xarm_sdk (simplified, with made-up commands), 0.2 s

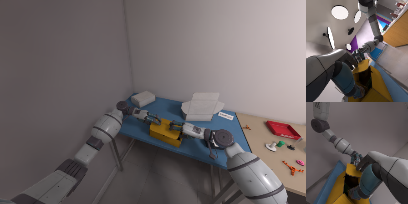R 637 -2 1012, 38 61 -69, -2 76 65, 72, tips 21 12 153, 30 102 155, 5 106 154. L 677 156 1012, 21 -72 -66, 33 68 -65, 78, tips 21 -9 153, 30 -108 155, 5 -108 155. Base. Head 15 33. Camera 143 23 1547, 81 22 -54, 26 -97 0
right.set_servo_cartesian([636.8, -1.7, 1011.6, 136.7, 17.5, 165.8])
right.set_gripper_position(515)
right.move_thumb(21.0, 11.5, 153.3)
right.move_index(29.7, 101.8, 154.6)
right.move_middle(5.5, 106.4, 154.3)
left.set_servo_cartesian([676.6, 156.4, 1011.6, -135.3, 22.4, 174.8])
left.set_gripper_position(557)
left.move_thumb(20.6, -9.2, 153.4)
left.move_index(29.9, -107.6, 154.6)
left.move_middle(5.3, -107.7, 154.6)
base.move(0.0, 0.0, 0.0)
head.move(14.9, 32.9)

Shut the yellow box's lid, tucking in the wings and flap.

right.set_servo_cartesian([634.9, -8.1, 1012.1, 142.1, 11.3, 164.6])
right.set_gripper_position(502)
right.move_thumb(21.4, 11.9, 153.3)
right.move_index(29.7, 102.0, 154.6)
right.move_middle(5.5, 103.0, 154.1)
left.set_servo_cartesian([675.6, 160.0, 1012.9, -140.9, 15.0, 173.6])
left.set_gripper_position(550)
left.move_thumb(20.8, -10.5, 153.2)
left.move_index(29.8, -106.8, 153.9)
left.move_middle(5.6, -107.7, 154.6)
